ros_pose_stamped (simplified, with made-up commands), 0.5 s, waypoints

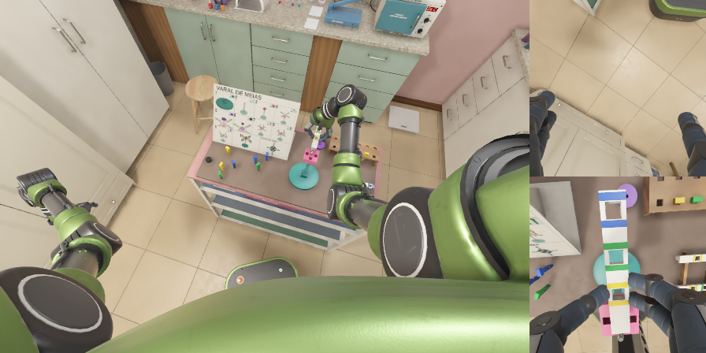R 590 -347 262, -1 -2 -100, -47 -88 3, 16, tips 0 -16 144, 12 17 146, -12 16 146. L 442 594 188, 0 0 -100, -100 0 0, 126, tips 0 75 145, 12 -74 147, -12 -74 147. Base. Camera 96 -12 1020, 43 -10 -90, -22 -98 0
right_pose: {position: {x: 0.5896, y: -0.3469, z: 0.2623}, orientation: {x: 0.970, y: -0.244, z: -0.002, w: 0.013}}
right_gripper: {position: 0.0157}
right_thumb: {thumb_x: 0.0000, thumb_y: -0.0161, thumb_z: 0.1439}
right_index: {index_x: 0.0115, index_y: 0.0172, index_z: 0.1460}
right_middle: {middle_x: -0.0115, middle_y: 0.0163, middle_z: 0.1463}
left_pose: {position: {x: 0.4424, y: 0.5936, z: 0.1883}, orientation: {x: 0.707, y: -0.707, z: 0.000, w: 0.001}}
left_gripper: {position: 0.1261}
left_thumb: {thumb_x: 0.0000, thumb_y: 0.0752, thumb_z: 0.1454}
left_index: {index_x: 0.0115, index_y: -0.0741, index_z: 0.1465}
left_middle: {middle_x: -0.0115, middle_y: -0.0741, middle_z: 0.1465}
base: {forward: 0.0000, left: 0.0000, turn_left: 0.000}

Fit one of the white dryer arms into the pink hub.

right_pose: {position: {x: 0.5896, y: -0.3466, z: 0.2472}, orientation: {x: 0.970, y: -0.244, z: -0.002, w: 0.020}}
right_gripper: {position: 0.0012}
right_thumb: {thumb_x: 0.0000, thumb_y: 0.0050, thumb_z: 0.1339}
right_index: {index_x: 0.0115, index_y: -0.0037, index_z: 0.1371}
right_middle: {middle_x: -0.0115, middle_y: -0.0056, middle_z: 0.1364}
left_pose: {position: {x: 0.4422, y: 0.5936, z: 0.1884}, orientation: {x: 0.707, y: -0.707, z: 0.000, w: 0.002}}
